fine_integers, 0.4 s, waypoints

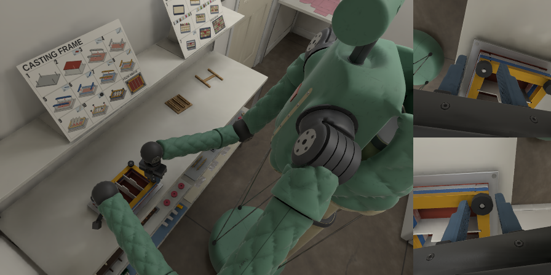R 603 157 898, -1 -1 -100, -99 12 0, 37. L 664 393 932, -1 0 -100, 97 -22 -1, 45. Base. Camera 307 741 2027, 10 -62 -78, -95 -29 12
60262,15709,89812,20749,-23465,25,3730,66381,39277,93208,-24565,-19559,113,4481,0,0,0

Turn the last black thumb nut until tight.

60312,15802,89799,24131,-20086,-57,3923,66405,39276,93203,-24574,-19496,75,4481,8,10,0
